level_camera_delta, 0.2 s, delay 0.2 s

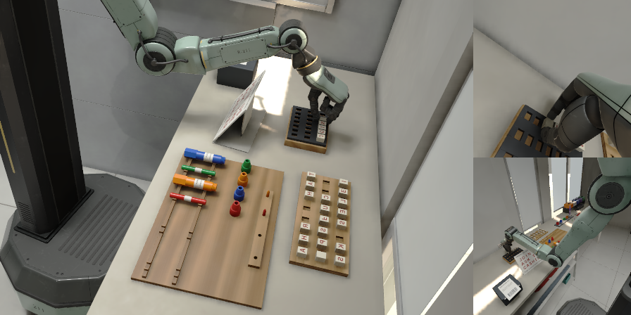R 329 755 1036, 3 100 0, 97 -3 -25, 6, tips 19 38 148, 21 73 150, 8 54 75, -14 52 67. Base. Camera 805, 8 67 74, 99 -11 0

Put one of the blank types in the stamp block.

R500499500500500500503t500497500i500503500m500500500r500500500 B500500500
